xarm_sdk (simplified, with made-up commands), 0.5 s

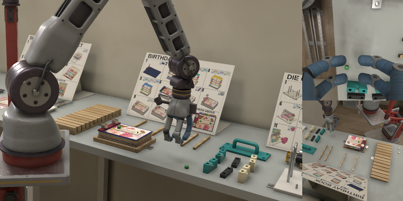R 729 107 77, 0 1 -100, 61 79 1, 19, tips 19 -18 131, 18 17 131, -18 17 131, -18 -17 130. Base. Camera 376 -1099 557, 20 94 -27, 98 -19 6
arm.set_servo_cartesian([728.7, 107.2, 77.1, 179.5, -0.2, 142.5])
arm.set_gripper_position(127)
arm.move_thumb(18.9, -17.7, 130.7)
arm.move_index(18.4, 17.1, 130.8)
arm.move_middle(-18.4, 17.4, 130.5)
arm.move_ring(-18.4, -17.3, 130.5)
base.move(0.0, 0.0, 0.0)

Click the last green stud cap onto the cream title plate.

arm.set_servo_cartesian([771.8, 49.2, 44.3, 179.6, 0.3, 144.4])
arm.move_thumb(18.9, -17.6, 130.8)
arm.move_index(18.4, 17.2, 130.7)
arm.move_middle(-18.4, 17.0, 130.2)
arm.move_ring(-18.4, -17.4, 130.4)
